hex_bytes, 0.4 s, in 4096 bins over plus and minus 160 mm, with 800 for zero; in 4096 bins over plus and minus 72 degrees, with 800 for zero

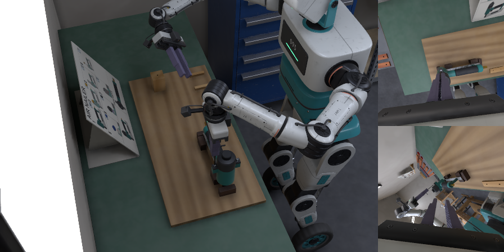R -53 1235 1302, 40 31 -86, 59 63 50, 26. L 43 1239 952, 0 100 0, -22 0 98, 3. Base. Camera 1487, -2 76 65, 100 3 0

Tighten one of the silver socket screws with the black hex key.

800800800800800800CB67FD7F77D97FC7FC41AF8B800800800
